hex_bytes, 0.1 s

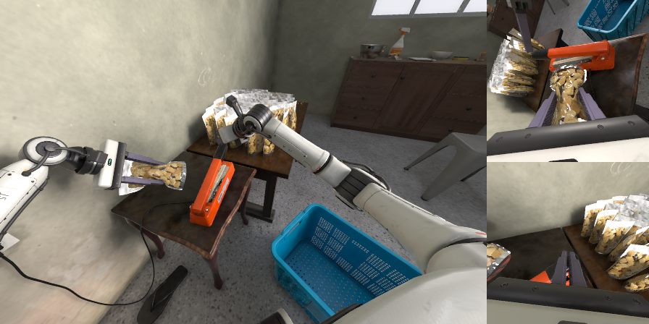R -90 335 574, -50 62 61, 78 0 63, 6. L -290 374 418, 52 68 52, 9 56 -82, 54. Head -23 38. Camera 999, 0 61 79, 100 0 0

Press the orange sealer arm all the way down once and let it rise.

78C81486B800800800EF7800800800800800800965800800
